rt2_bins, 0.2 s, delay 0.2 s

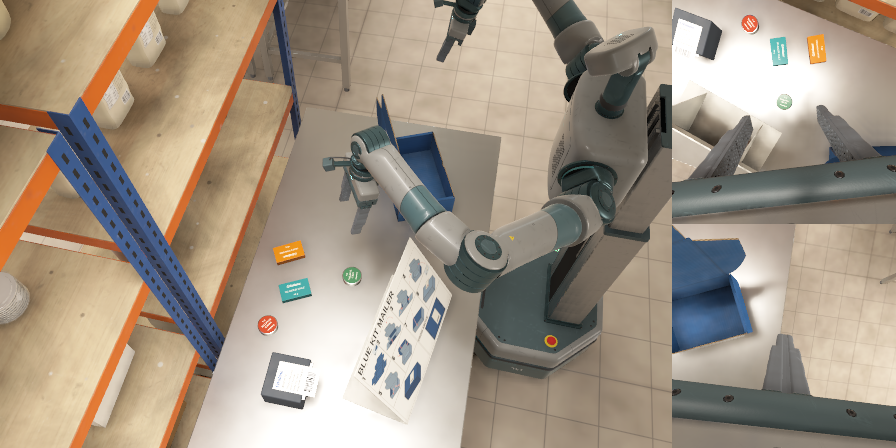R 496 -270 323, 26 0 -97, 0 -100 0, 0. L 634 354 352, 18 11 -98, 50 -87 -1, 92. Base. Camera 419 1122 1626, 16 -49 -86, -97 -24 -5

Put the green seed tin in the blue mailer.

0 128 128 128 128 128 128 255 128 130 87 128 128 128 72 128 128 128
